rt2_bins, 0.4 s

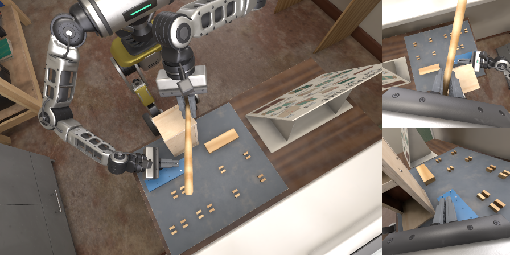R 519 -175 55, 43 75 -50, 87 -50 -1, 2. L 488 -68 331, 40 -16 -90, -54 -83 -9, 13. Base. Camera 686 -160 806, -32 15 -94, 56 83 -6

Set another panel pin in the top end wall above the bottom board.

0 123 127 131 145 118 128 246 128 128 128 128 128 128 255 128 128 128
